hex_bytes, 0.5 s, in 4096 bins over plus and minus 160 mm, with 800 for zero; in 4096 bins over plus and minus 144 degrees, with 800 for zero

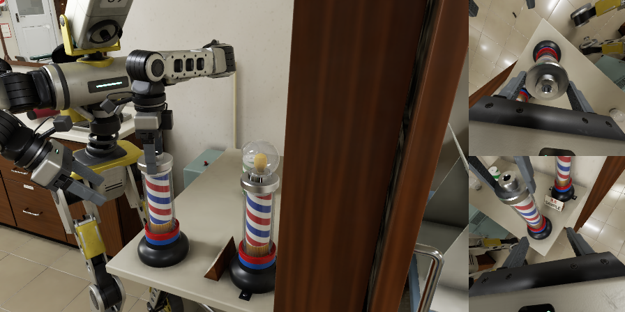R -277 362 627, 66 71 25, 37 -1 -93, 76. L -178 342 723, 0 100 0, -4 0 100, 79. Base. Camera 1399, 0 42 91, 100 0 0

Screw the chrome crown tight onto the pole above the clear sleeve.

8008008008008008004FD80680E8017FF802B6B558800800800
